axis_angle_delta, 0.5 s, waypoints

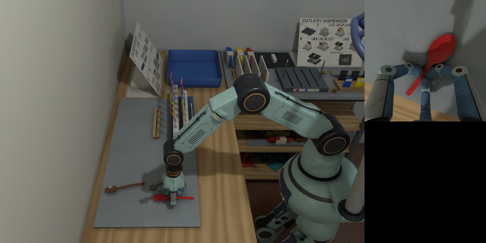R 546 78 856, 0 5 -100, 4 -100 -5, 8, tips 0 -14 132, 8 6 131, -9 6 131. Base. Camera 523 910 1973, -1 -76 -65, -100 -1 2

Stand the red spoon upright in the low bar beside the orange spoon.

position: 0.0 0.0 1.7; gripper: 0.0; thumb: 0.0 0.5 -0.3; index: -0.3 -0.4 -0.3; middle: 0.2 -0.4 -0.2
base: 0.0 0.0 0.0
